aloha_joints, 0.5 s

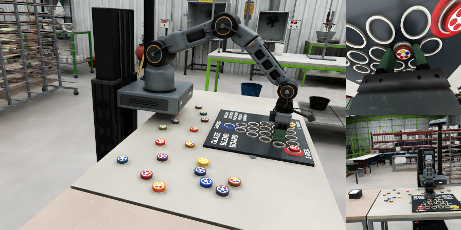R joints 8 59 77 0 44 -7, 601 -76 31, 0 0 -100, -2 -100 0, 45. Torso joints 544. Base. Camera 462 -1137 464, -26 90 -35, 96 29 4
[0.140, 1.035, 1.342, 0.001, 0.764, -0.124, 0.48, 0.544, 0.000, 0.000, 0.000]

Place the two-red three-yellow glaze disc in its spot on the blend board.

[0.147, 0.991, 1.371, 0.001, 0.778, -0.131, 0.55, 0.544, 0.000, 0.000, 0.000]
